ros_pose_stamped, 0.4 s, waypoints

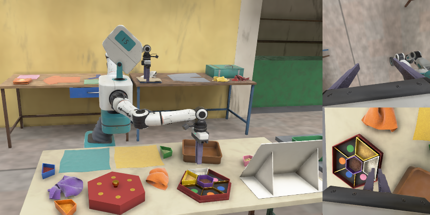R 431 -616 887, 0 -9 -100, -1 100 -9, 13. L 333 496 1085, 0 0 -100, 0 -100 0, 128. Base. Camera -72 -1913 1606, 21 93 -30, 98 -21 4
right_pose: {position: {x: 0.4310, y: -0.6159, z: 0.8870}, orientation: {x: -0.003, y: 0.999, z: -0.043, w: 0.000}}
right_gripper: {position: 0.0130}
left_pose: {position: {x: 0.3334, y: 0.4962, z: 1.0847}, orientation: {x: -1.000, y: 0.000, z: 0.000, w: 0.000}}
left_gripper: {position: 0.1280}
base: {forward: 0.0000, left: 0.0000, turn_left: 0.000}

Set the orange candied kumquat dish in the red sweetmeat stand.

right_pose: {position: {x: 0.3969, y: -0.6248, z: 0.9177}, orientation: {x: -0.003, y: 0.999, z: -0.041, w: -0.002}}
base: {forward: 0.0001, left: 0.0000, turn_left: 0.000}
